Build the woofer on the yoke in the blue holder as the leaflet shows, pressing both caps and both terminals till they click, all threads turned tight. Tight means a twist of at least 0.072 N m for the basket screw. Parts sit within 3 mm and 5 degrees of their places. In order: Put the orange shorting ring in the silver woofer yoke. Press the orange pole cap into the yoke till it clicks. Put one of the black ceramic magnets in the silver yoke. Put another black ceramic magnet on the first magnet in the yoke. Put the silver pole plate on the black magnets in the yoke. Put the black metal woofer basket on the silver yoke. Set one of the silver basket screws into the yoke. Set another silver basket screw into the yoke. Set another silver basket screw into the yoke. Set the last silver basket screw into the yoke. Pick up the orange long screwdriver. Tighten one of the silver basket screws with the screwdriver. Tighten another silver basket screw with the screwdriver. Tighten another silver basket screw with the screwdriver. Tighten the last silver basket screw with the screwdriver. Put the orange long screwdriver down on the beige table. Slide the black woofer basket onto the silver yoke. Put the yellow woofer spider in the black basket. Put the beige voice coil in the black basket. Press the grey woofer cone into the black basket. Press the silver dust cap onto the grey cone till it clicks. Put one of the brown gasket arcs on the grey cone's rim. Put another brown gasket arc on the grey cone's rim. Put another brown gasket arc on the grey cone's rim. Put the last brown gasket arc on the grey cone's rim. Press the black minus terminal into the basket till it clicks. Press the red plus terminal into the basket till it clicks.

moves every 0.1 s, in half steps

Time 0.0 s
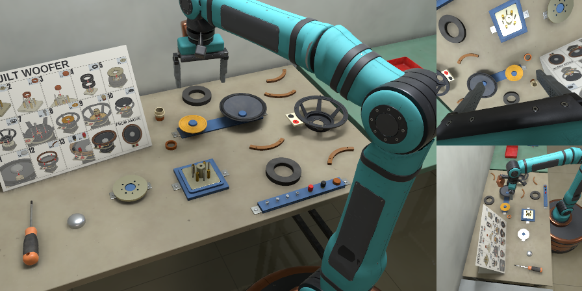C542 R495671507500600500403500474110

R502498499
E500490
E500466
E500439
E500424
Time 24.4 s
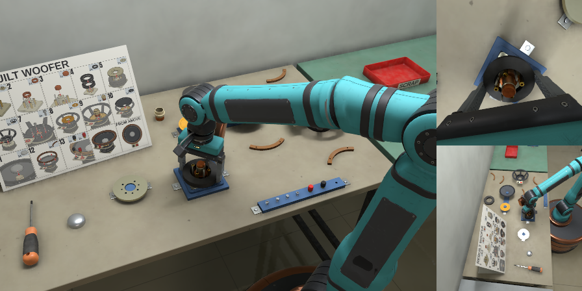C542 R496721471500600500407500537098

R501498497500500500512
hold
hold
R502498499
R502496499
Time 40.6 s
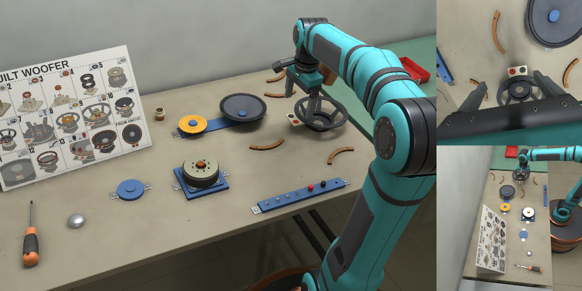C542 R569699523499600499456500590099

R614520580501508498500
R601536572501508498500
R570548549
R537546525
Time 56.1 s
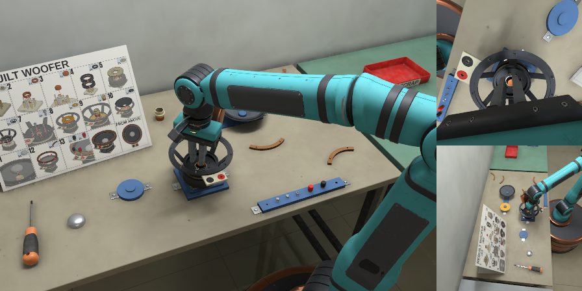C542 R495702465500600500407500538014

R578432479
R613458469
R632486463
R637508461
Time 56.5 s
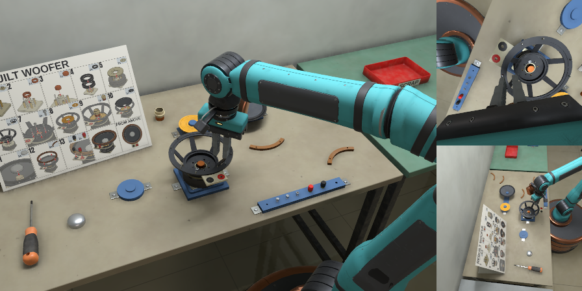C542 R512694460499600500407499538014

R638522461499500498504
R633538461
R626556464
R602580469
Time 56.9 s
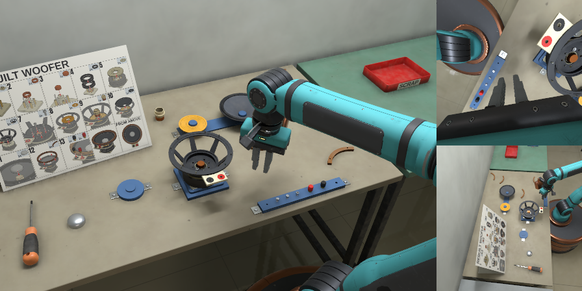C542 R537700453499600499407499538018

R575598478
R543590489
R520566496
R506534500
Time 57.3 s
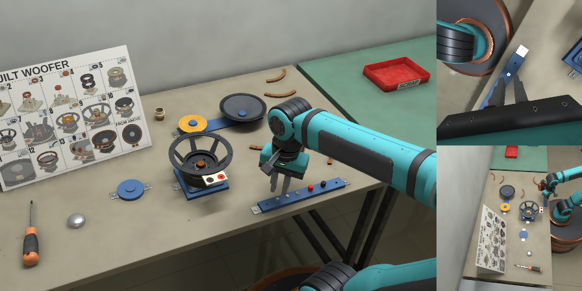C542 R547715451500600499407500538018

R500514500
hold
hold
hold
hold
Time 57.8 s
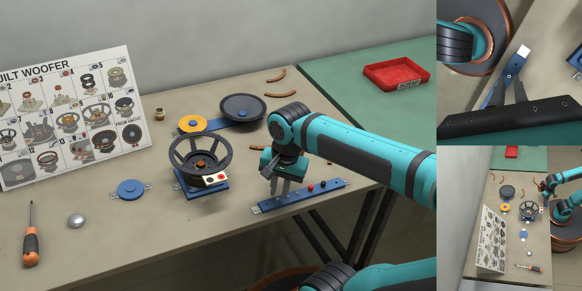C542 R547718451500600500407500538018

hold
R498500501
hold
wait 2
R499506498500498500500
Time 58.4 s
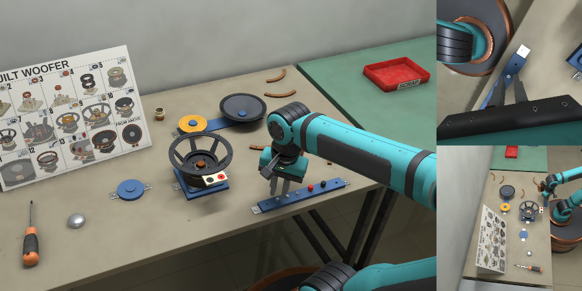C542 R547718451500600500407500538018

R500514496
R500522496
R499520498
R499514498
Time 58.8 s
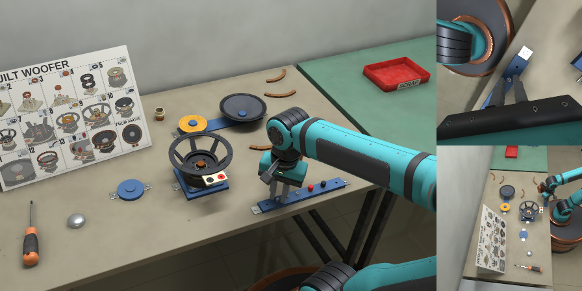C542 R547722450500600500407500537018

R500506500500500500482
hold
hold
hold
R499496498
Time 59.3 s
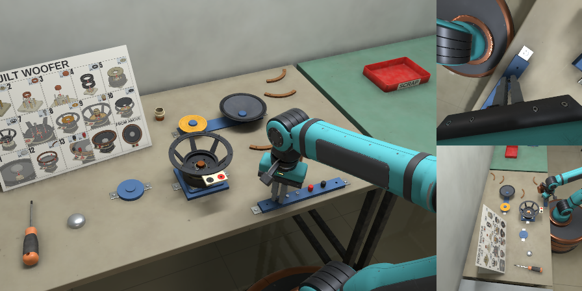C542 R547722450500600500407500537008

R499482498
R498462501
R488430507
R472406516
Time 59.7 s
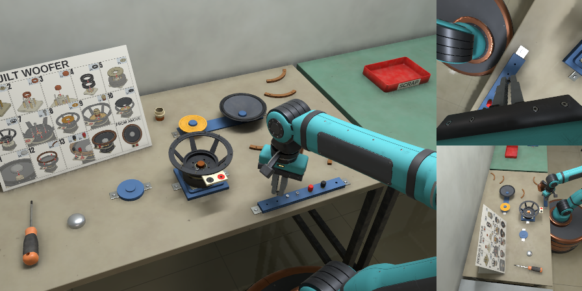C542 R546714451500600500407500537008

R445398529
R419404541500500500500
R399420553
R388434560
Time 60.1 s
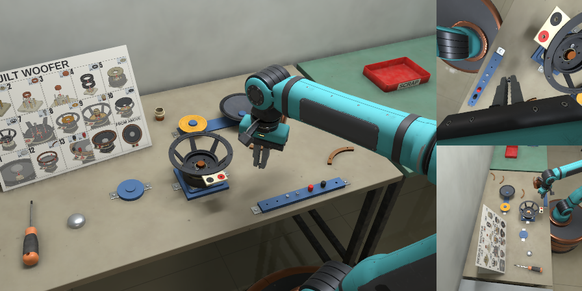C542 R531697459500600500407500537008

R381448563
R378458561
R376482562
R384512559
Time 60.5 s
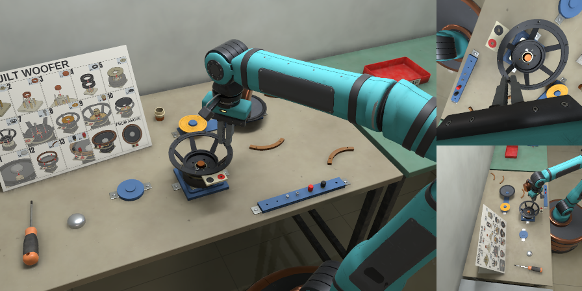C542 R509691470501600500407501537008

R409558547
R441588530
R471588514
R491566504
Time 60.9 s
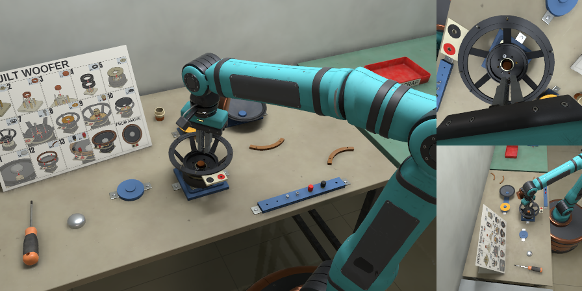C542 R498705476500600500407501537008

R500536500
hold
hold
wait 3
R503498497
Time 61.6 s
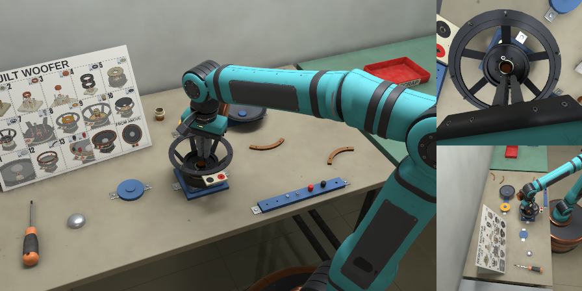C542 R498708476500600500407500537008

hold
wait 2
R502498499
R502502499
R502506499
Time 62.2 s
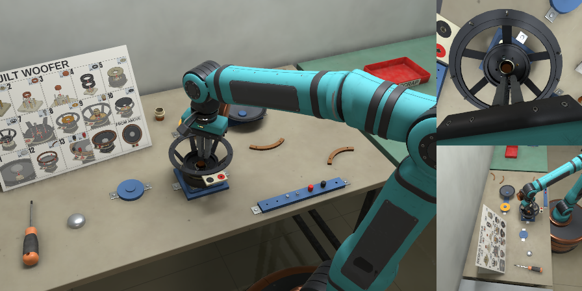C542 R498709476500600500407500537008

R502510499
R501512497
R501510497
R501506497
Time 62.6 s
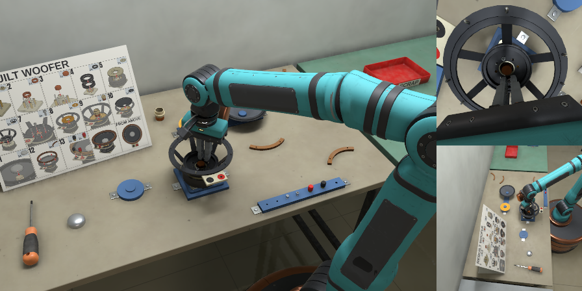C542 R498711476500600500407500537008

hold
hold
R502498499500500500510
R502498499500500500506
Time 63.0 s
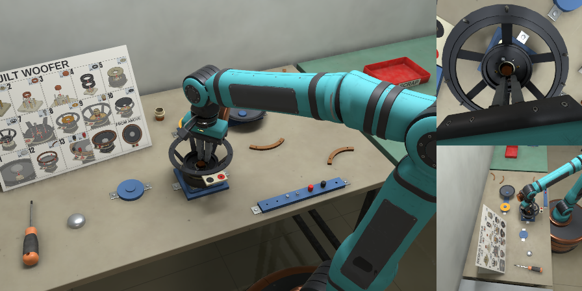C542 R498711476500600500407500537016

hold
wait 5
R501482497
R501466497
R502448499
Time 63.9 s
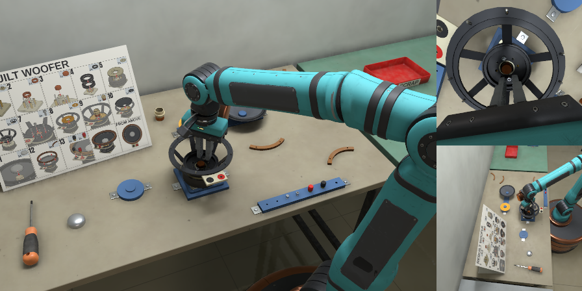C542 R498709476500600500407500537014

R506436498500498500500
R520422492500488500500
R544418481500476500500
R577440467500460500500
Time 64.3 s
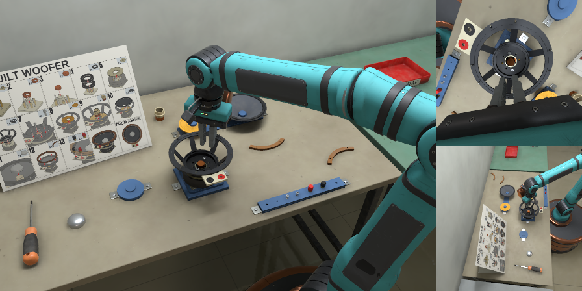C542 R502696475500600500405500530014

R604474456500446500500
R618508452500438500500
R620526452500436500503
R620536451500436500500
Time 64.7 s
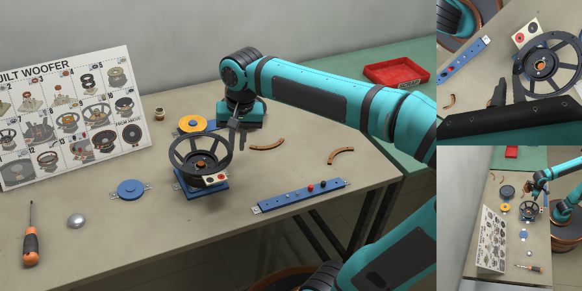C542 R522695467499600500400499494016

R619540451500436498500
R615548452500438498500
R610556454501440498500
R595570460501448498500
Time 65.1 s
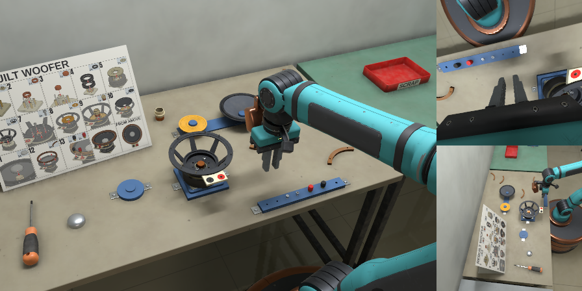C542 R543704458499600500411499455017

R577578467501458498500
R548570480501474498500
R523552492
R506528499
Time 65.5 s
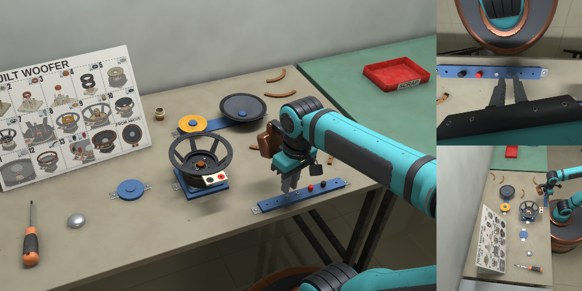C542 R554716453500600500421500438017

R502512501
R500502500500500500500
hold
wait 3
R499500502
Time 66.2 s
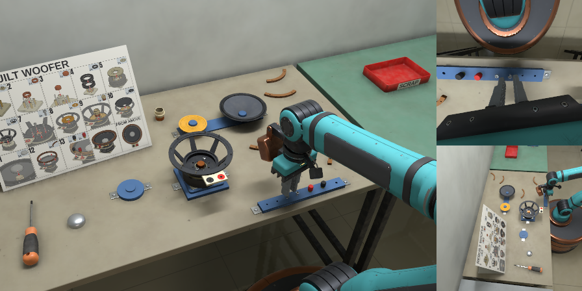C542 R554718453500600500421500438017

hold
R497500500
hold
hold
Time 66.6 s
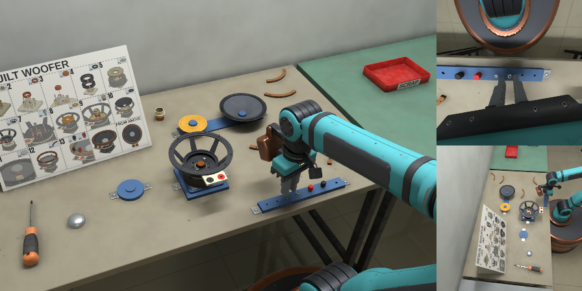C542 R554718454500600500421500438017

R500498500
hold
R500502500
R498512499
R500518497
R500520497
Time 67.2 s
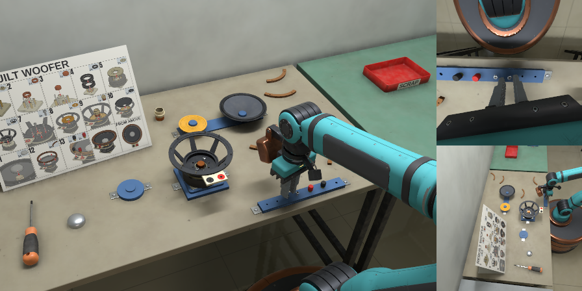C542 R554719453500600500421500438017

R501516498
R500510500
R500504500500500500483
hold
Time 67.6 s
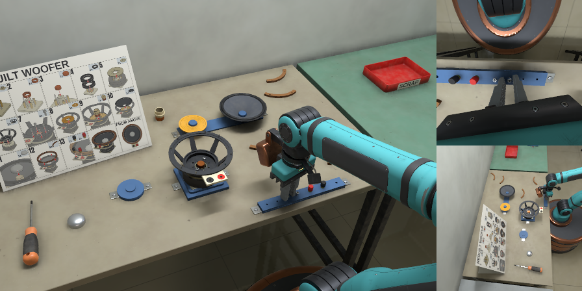C542 R554722453500600500421500438011

hold
hold
R500490500
R500476500
